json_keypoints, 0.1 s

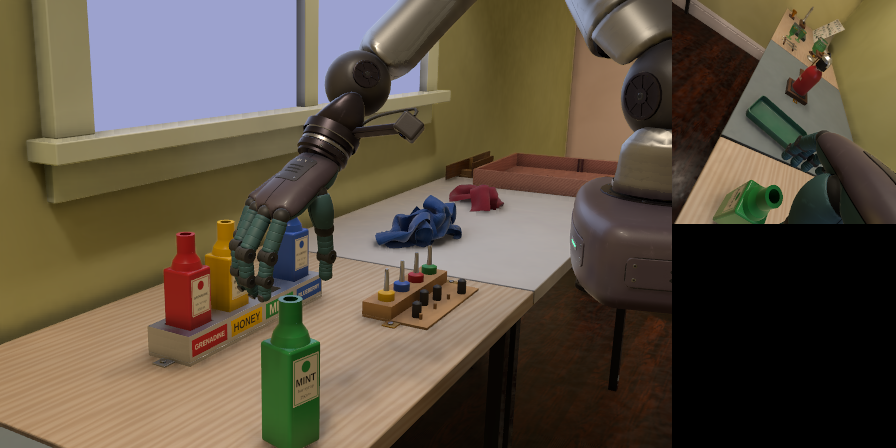R 449 108 201, 1 0 -100, 47 88 0, 83, tips 15 -2 125, 21 96 126, 4 95 126, -12 96 122, -27 93 107. Base. Camera 190 869 458, 26 -94 -24, -96 -27 1
{"arm": {"points": [448.1, 108.4, 320.8, 425.0, 63.0, 200.6, 473.1, 153.8, 201.0], "thumb": [15.3, -2.1, 124.6], "index": [21.5, 95.8, 125.5], "middle": [4.4, 95.4, 125.6], "ring": [-12.4, 96.2, 121.8], "little": [-27.3, 93.1, 107.2]}, "base": [0.0, 0.0, 0.000]}

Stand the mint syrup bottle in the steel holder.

{"arm": {"points": [443.1, 112.4, 294.0, 426.9, 66.8, 174.3, 471.4, 150.7, 174.0], "thumb": [15.2, 1.1, 124.6], "index": [21.5, 91.8, 125.5], "middle": [4.4, 90.4, 125.6], "ring": [-12.4, 92.8, 121.8], "little": [-27.3, 82.9, 108.7]}, "base": [0.1, 0.0, 0.000]}
